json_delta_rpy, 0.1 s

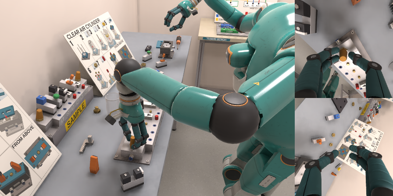R 455 -355 1074, 59 48 -65, 41 51 75, 26, tips 0 -22 145, 12 21 147, -12 21 147. L 465 337 913, -2 -1 -100, 79 -62 -1, 21, tips 0 20 145, 12 -19 146, -12 -19 147. Base. Camera 293 911 1438, 18 -83 -53, -98 -21 0

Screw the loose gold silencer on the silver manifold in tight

{"left": {"position": {"x": 0.1, "y": 0.6, "z": 0.0}, "rotation": {"roll": 0.1, "pitch": 0.0, "yaw": 11.5}}}
